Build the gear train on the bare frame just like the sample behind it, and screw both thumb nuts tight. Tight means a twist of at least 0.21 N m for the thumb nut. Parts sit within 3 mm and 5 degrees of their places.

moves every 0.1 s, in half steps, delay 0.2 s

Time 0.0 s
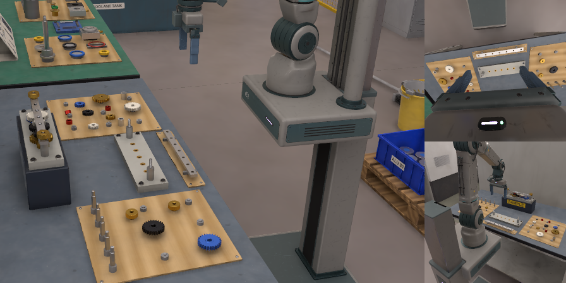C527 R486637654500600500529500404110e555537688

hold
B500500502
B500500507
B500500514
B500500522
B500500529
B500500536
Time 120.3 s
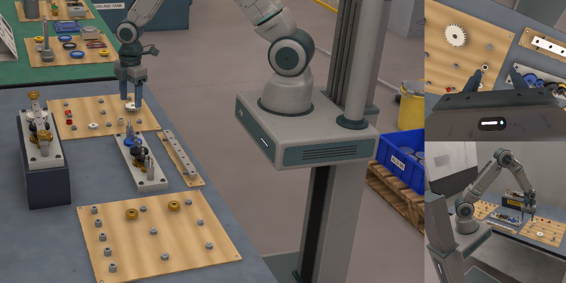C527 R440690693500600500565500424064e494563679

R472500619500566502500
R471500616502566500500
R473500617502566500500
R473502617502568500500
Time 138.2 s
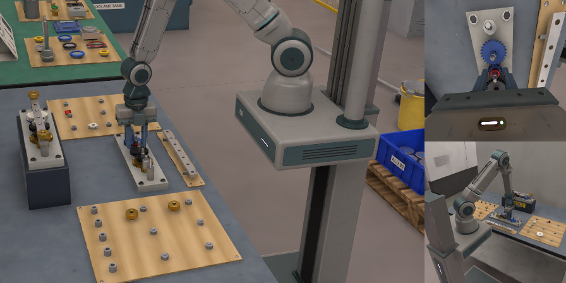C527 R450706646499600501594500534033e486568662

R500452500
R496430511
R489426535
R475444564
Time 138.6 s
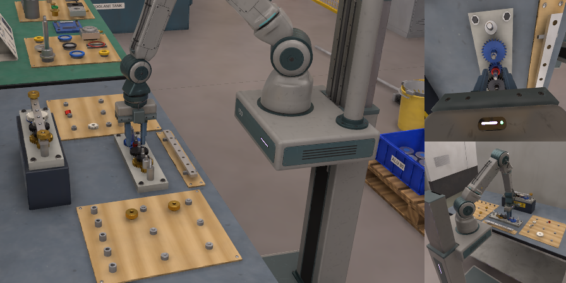C527 R450702646499600501594500535032e489566663

R466472589
R460494606
R459502612
R459500612
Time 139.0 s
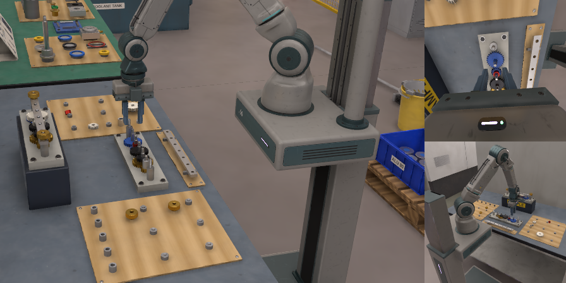C527 R446690657499600501594500535032e495561672

R460500610
R461508604
R465524593
R474538568
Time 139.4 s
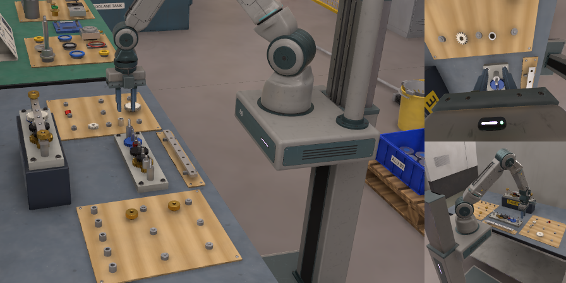C527 R438690680500600500594500535032e495565686

R487550534
R496542509
R500522498
R500504500
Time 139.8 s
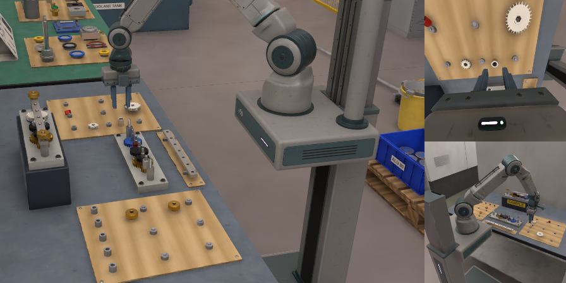C527 R433697694500600500594500535032e491573694

hold
hold
R498518500500510500500
R498536500500518500500
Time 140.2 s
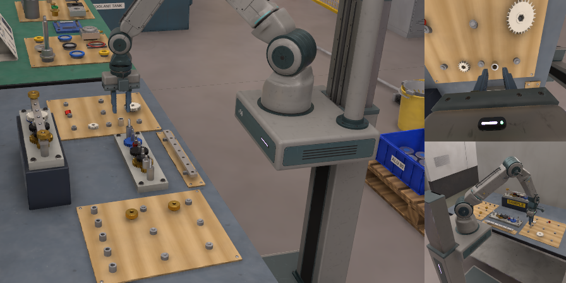C527 R433700694499600501594500535032e490575694

R498544500500516498500
R498538500500510500500
R502530500
R502524500
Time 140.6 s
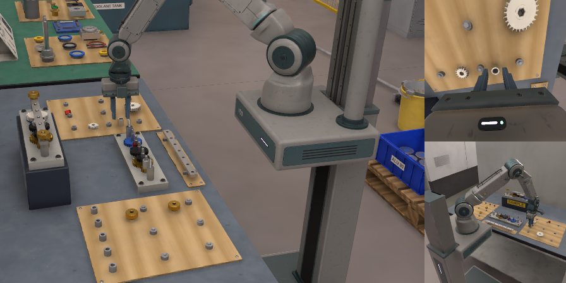C527 R432707694500600501597500525032e486579693

R500514500
hold
hold
hold
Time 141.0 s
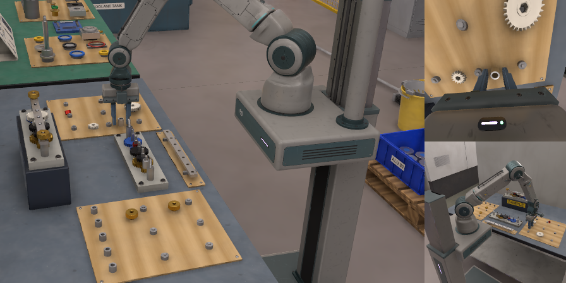C527 R432711694500600500597500525032e485581694

R500500500500500500468
hold
hold
hold
hold
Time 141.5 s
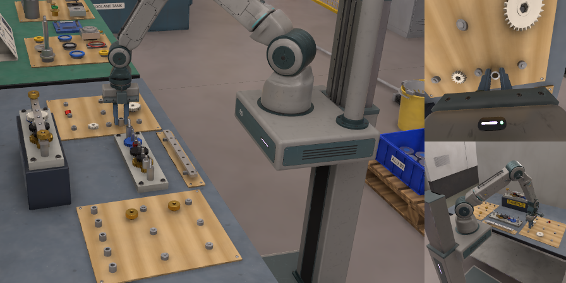C527 R432711694500600501597500525019e485581694

hold
R500486500
R500458500
R500432500
R500418500
R504420489
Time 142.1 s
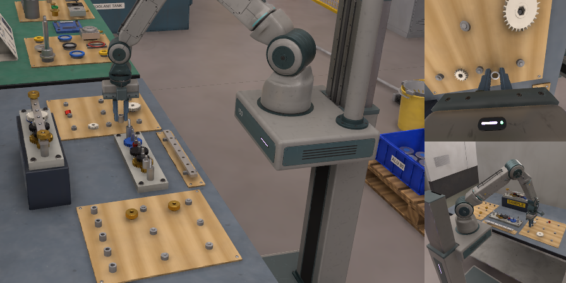C527 R432704694499600501597500525019e488577693

R512426470500498498500
R522446441500494498500
R531474416500492500500
R536494403498492500500
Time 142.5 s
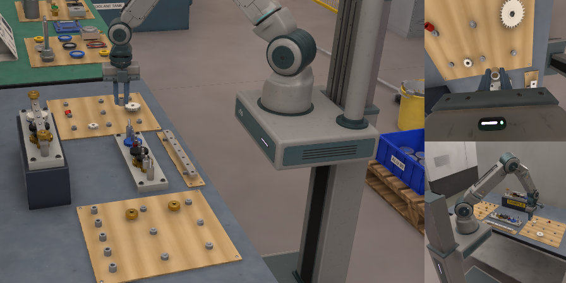C527 R434690690500600501597500525019e493569691

R537500397498492500500
R537500399500492500500
R538502402500492500500
R531508418500494500500
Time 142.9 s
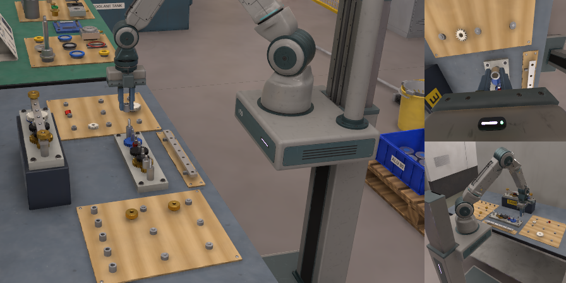C527 R441688671500600500595500531019e496563682

R521522445
R509526473
R504516491
hold
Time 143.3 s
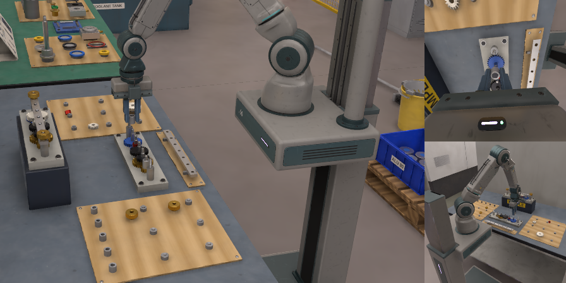C527 R446691657500600501594500534019e495561672

hold
hold
R500508502500498500500
R502514502
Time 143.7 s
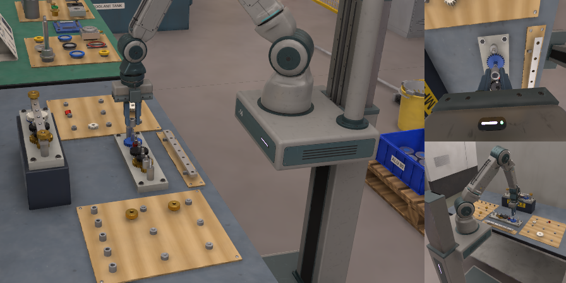C527 R446692656500600501594500534019e494562672

R502522500
R500524500
R500526500
R500524500
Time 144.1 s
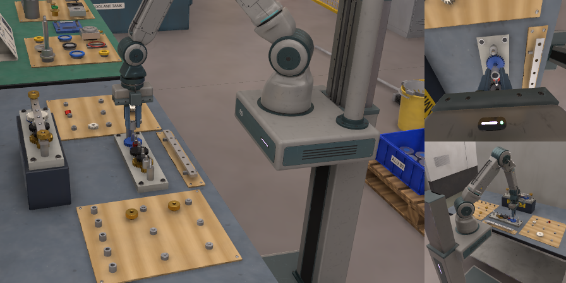C527 R447696656500600501594500535019e492564671

R500520500
R500518500
R500518500
R500518500
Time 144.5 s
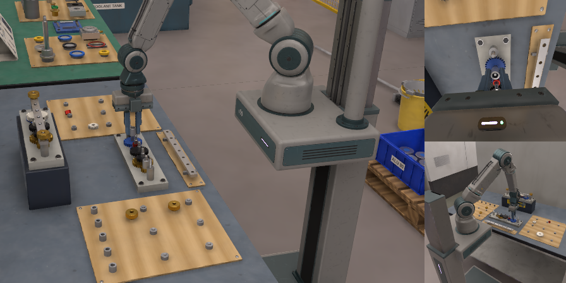C527 R447700656500600501594500535019e490566671

R500516500
R500516500
hold
hold
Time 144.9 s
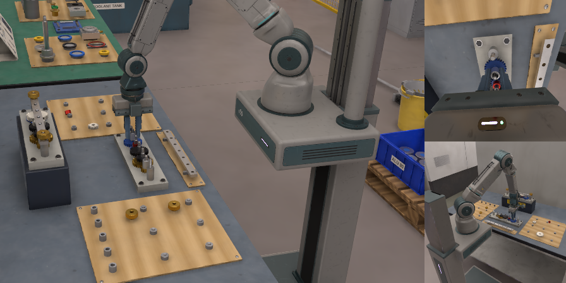C527 R447704656500600501594500535019e487568670

hold
R500500500500500500527
hold
hold
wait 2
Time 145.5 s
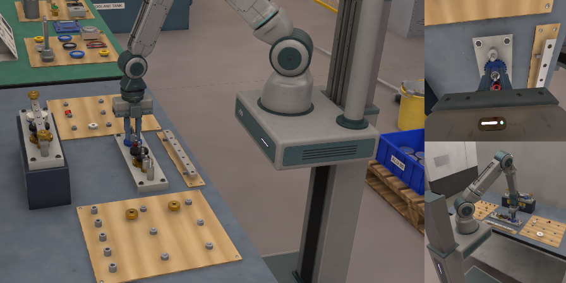C527 R447704656500600501594500535021e487569670

hold
R500484500
R500454500
R488434510
R468432528500498500500
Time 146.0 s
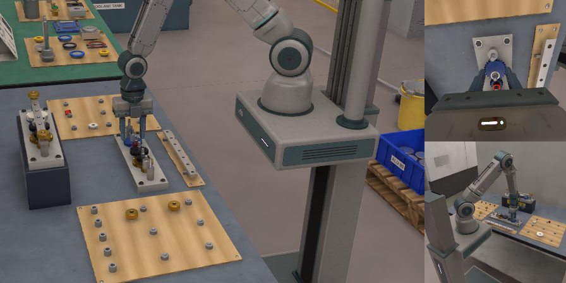C527 R446704656500600501594500535046e487568670

R443452550
R425476567500496500500
R416496573500494500500
R411502576500494500500
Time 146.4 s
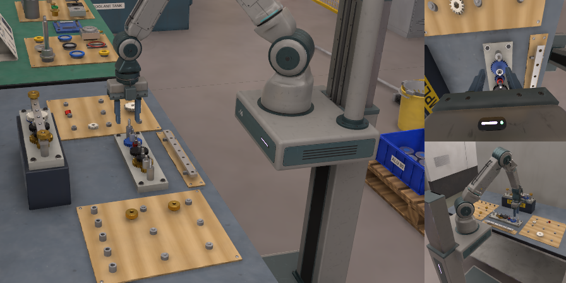C527 R439691663499600501593500536046e492565678

R411502576500494500500
R413502576500494500500
R425518567500494500500
R448542547
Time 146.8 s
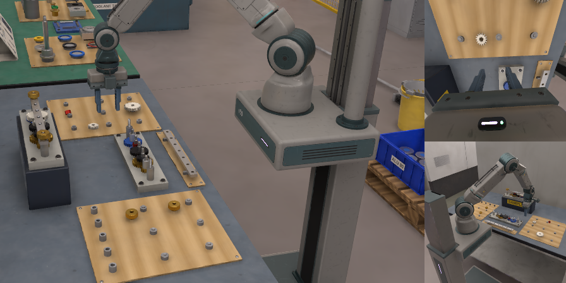C527 R424691676500600501592500539046e488573685

R473560525
R490560508
R498544502
hold
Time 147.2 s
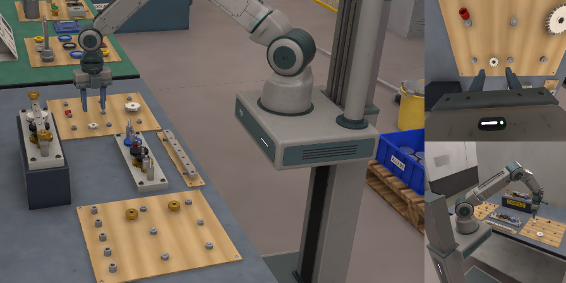C527 R412697686500600500591500542046e481585690

R500506500
hold
hold
R498518500500484500500
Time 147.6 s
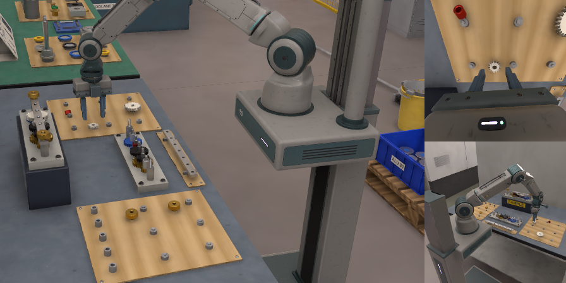C527 R412703687500600500591500542046e479588691

R496534499500472500500
R498546500500474500500
R498538500500486500500
R500524500
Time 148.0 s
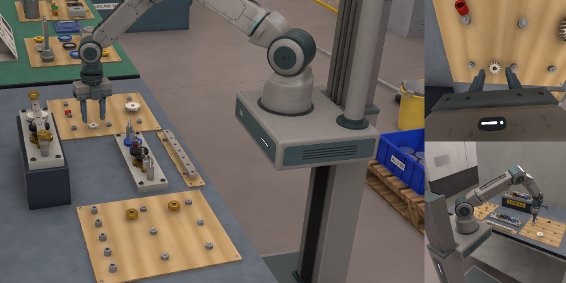C527 R412707687500600500587500550046e478591692

hold
hold
hold
R500500498500500500460
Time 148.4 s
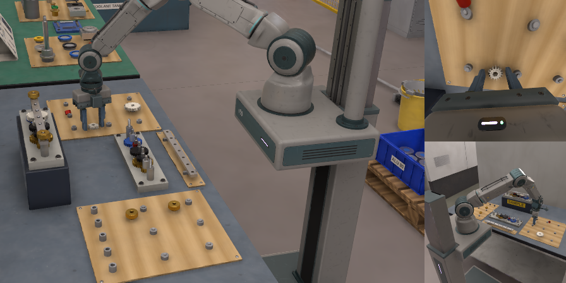C527 R411712687500600500583500555046e476595692

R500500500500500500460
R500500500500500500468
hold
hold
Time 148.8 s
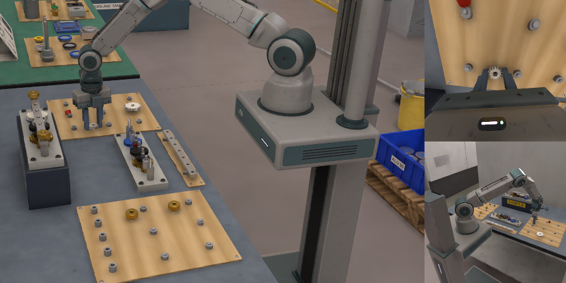C527 R411712687500600501583500555032e476595692

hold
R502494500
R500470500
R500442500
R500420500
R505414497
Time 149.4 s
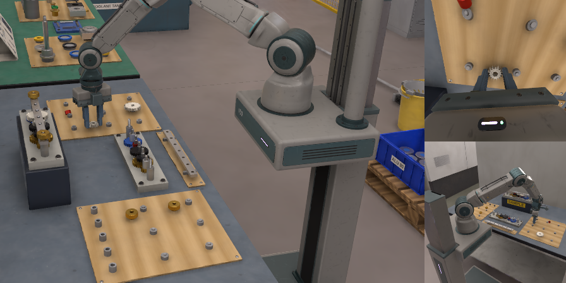C527 R411708687500600500583500555032e477593692

R518422479500504500500
R535440456500508500500
R556466434500512500500
R567486422500516498500
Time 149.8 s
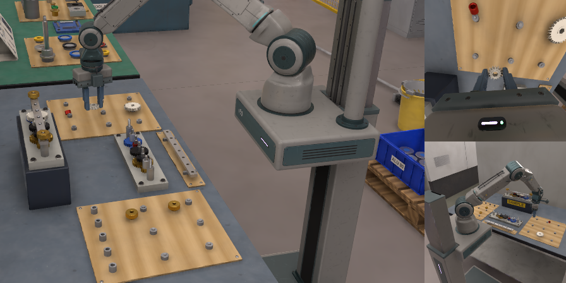C527 R414693684499600501584500554032e483583691

R572498416498518498500
R572500415498520500500
R572500416500520500500
R572500416500518500500
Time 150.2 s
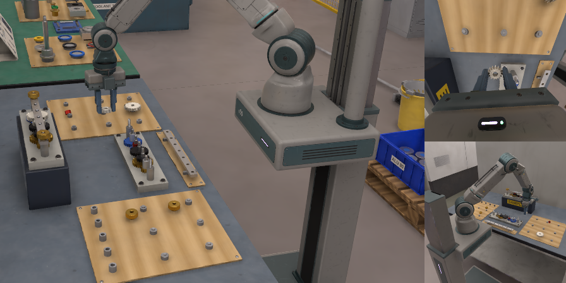C527 R427690669500600500590500544032e488571683

R572500415500518498500
R572500415498518498500
R572498416498518500500
R567502422500518500500
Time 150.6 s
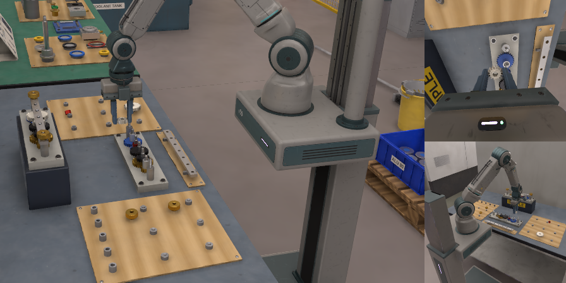C527 R441690652500600501595500532032e492564671

R551514441500514500500
R530526463
R513524486
hold
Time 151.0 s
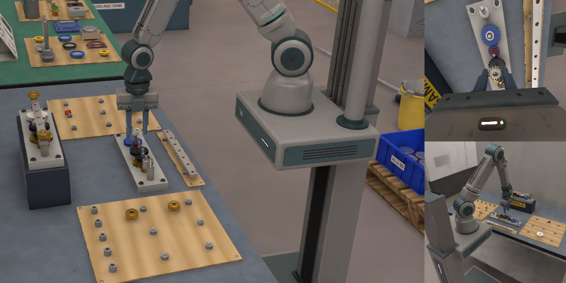C527 R453692638499600501598501521032e496559660

R500500500500500500500
hold
hold
hold
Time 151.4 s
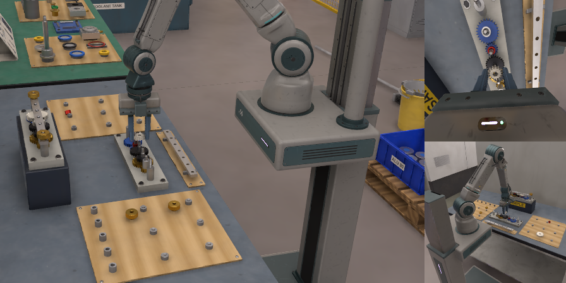C527 R454694637500600500598500521032e494560658

R500506500500494500500
R500514500500488500500
R500522500
R500524500
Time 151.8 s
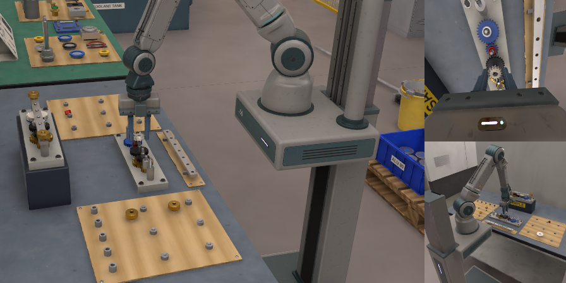C527 R454694637500600500597500524032e494561658

R500524498
R500524500
R502522500
R500520500
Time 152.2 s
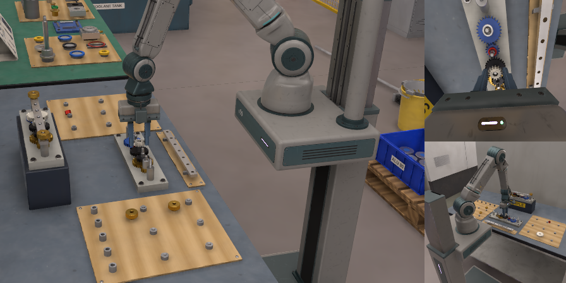C527 R454699636500600500596500526032e491563657

R500512498
R500506500
hold
hold
